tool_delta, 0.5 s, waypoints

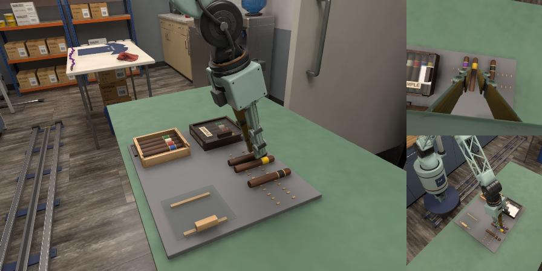R 122 381 613, 29 95 12, 40 0 -92, 23. Camera 1261, -3 49 87, 100 5 0

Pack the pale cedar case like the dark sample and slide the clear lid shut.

R488500536500500500500
